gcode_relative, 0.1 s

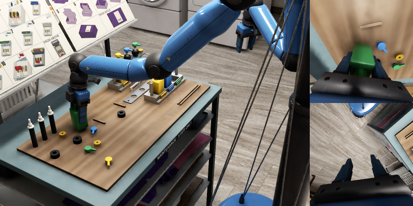R 300 -336 165, 14 -8 -99, 48 88 -1, 53. L 625 405 71, 4 15 -99, -96 27 0, 54. Base. Camera -419 1220 941, 53 -66 -54, -79 -61 -3

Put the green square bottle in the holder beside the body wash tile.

T2 G91 G1 X-3.5 Y-17.4 Z14.0 A0.0 B-0.1 C0.6 S45.7
